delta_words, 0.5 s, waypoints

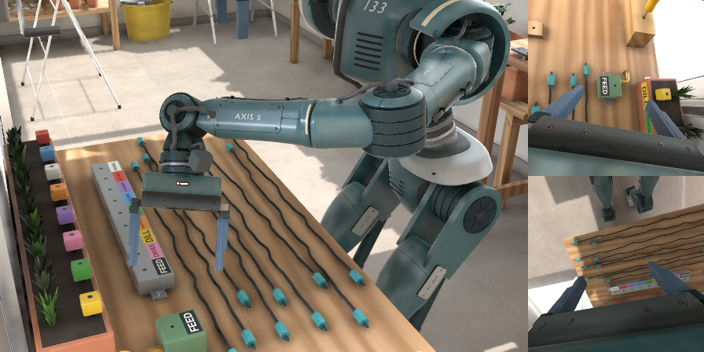R -63 364 1332, 0 100 0, 37 0 -93, 110. L -124 561 812, -5 81 -58, -98 -14 -11, 110. Base. Camera 688, 0 46 89, 100 0 0

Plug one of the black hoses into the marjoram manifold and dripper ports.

R right 1 down 1 near 2 tipaway 0 L right 65 up 11 near 24 tipnear 8 ccw 16 tipright 10 B500500500
